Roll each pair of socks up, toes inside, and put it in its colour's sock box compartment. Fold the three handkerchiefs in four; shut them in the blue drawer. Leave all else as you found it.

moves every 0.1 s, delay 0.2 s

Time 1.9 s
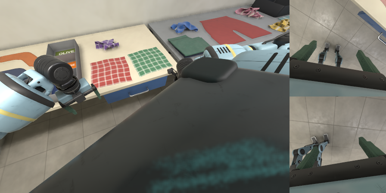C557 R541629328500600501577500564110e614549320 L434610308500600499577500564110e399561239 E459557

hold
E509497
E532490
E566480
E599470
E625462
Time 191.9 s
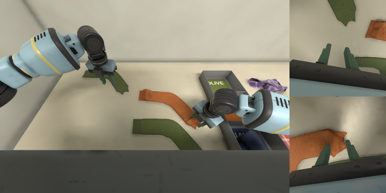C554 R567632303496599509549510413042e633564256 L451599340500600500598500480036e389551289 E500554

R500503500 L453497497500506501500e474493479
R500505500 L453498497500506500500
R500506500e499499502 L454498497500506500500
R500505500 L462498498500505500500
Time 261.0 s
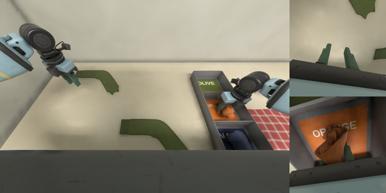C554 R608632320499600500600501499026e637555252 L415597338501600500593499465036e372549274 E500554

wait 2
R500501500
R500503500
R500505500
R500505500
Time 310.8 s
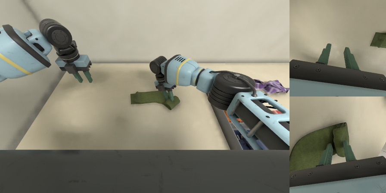C554 R537629338534587465561451437030e568563299 L430595340499600500600501499036e380551282 E500554

R503485498512500512503
R504486496512500512500
R504487496512500513500
R505491495512501513500
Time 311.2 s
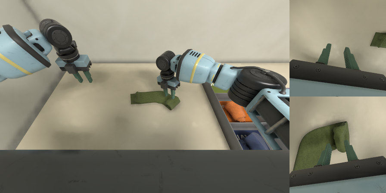C554 R538622338519597482567474431036e587559297 L429595340499600500600501499036e380551282 E500554

R507495494512501512500
R508497492512501512500
R510497490511501512500
R511497489512502512500
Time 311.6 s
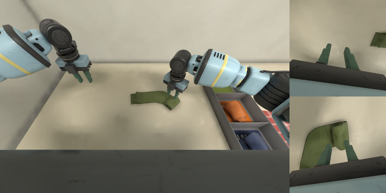C554 R540619336503600498569497428036e600559291 L430595340499600500600501499036e380551282 E500554

R512498488512502512500
R511498489509501510500
R509499492506501507500
R504500496
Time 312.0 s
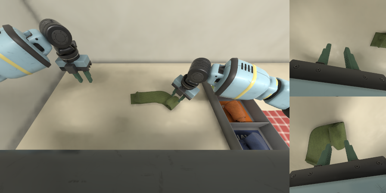C554 R544618331485597517566522428036e616561279 L430595340499600500600501499036e380551282 E500554

R501500498501500501500
hold
hold
R499505502501500501500
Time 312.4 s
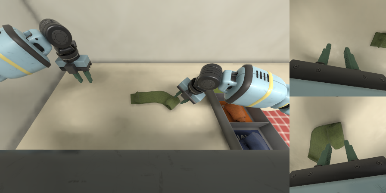C554 R547617329479595523564531430036e622561273 L430595340499600500600501499036e380551282 E500554

R498511503502501501503
R497517504503501502500
R496521505503501503500e499508498
R498524503503501503500
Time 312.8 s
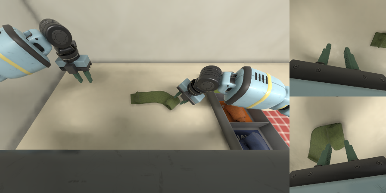C554 R546621330478594525563533430039e621563273 L429595340499600500600501499036e380551282 E500554

R499522501
R500519500
R500514500
R500508500
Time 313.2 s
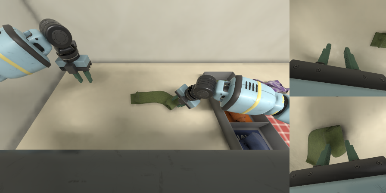C554 R545630331476593528561537430039e621567272 L430595340499600500600501499036e380551282 E500554

R500502500
hold
hold
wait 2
R500501500
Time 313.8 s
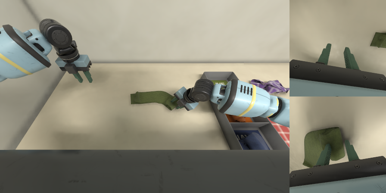C554 R545633331476593528561537430039e621568272 L430595340499600500600501499036e380551282 E500554

hold
R499502501
hold
R500501500
R500500500500500500491
R499500501
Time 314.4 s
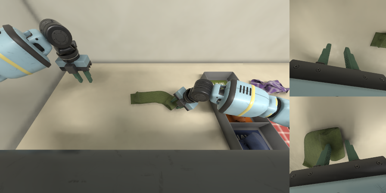C554 R545634331476593528562537430039e620569272 L430595340499600500600501499036e380551282 E500554

R498500502500500500483
hold
R499501502500500500490
R498501502500500500490
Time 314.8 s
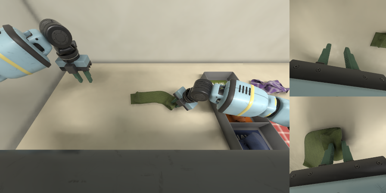C554 R544633332476593528561537430022e620569272 L430595340499600500600501499036e380551282 E500554

R498501502500500500494
R498501502500500500494
hold
R499501501
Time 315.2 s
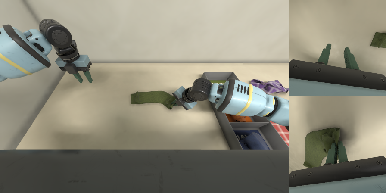C554 R544634333476593528562537431006e619569273 L430595340499600500600501499036e380551282 E500554

hold
R500501500500500500490
R500501500
hold
hold
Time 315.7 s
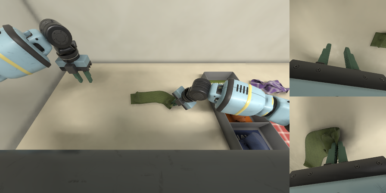C554 R543634333476593528561537431005e619569273 L430595340499600500600501499036e380551282 E500554

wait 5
R500498501498499498500
R499494502495499496500
R497491503492498493500
R496489504490497491500
R496488505490496490500
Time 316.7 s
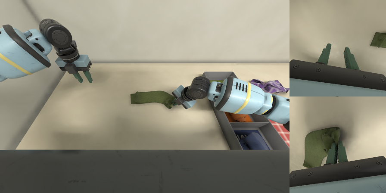C554 R543632333479595523564532430005e616568277 L429595340499600500600501499036e380551282 E500554

R495489505491495490500
R493490505491494490500
R492491507492494491500
R491492508492494491500
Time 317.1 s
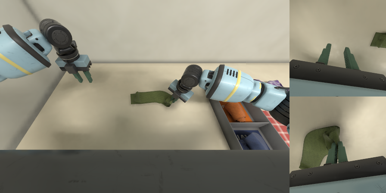C554 R541628335492599509571512431005e606564286 L430595340499600500600501499036e380551282 E500554

R491494508492494491500
R492495507494495492500
R494497505496496495500
R496499503498498497500
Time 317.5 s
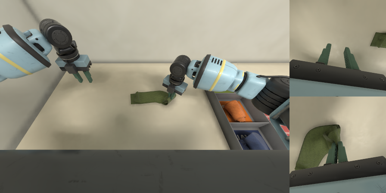C554 R538624339505600496577494437005e594561293 L430595340499600500600501499036e380551282 E500554

R499500501
hold
hold
hold
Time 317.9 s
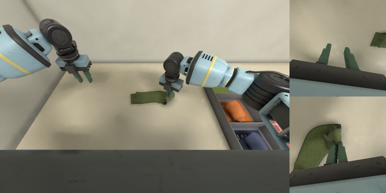C554 R536624340509599494578489439005e591561295 L430595340499600500600501499036e380551282 E500554

hold
R498500502499498498500
R495500503497497495500
R492501505496495492500
R490503507496493490500
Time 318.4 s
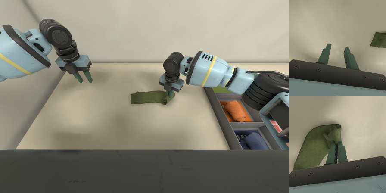C554 R536624340510599493579487440005e588561296 L429595340499600500600501499036e380551282 E500554

R490504507496492490500
R491504506495493490500
R492504505496494490500
R492505505497495491500
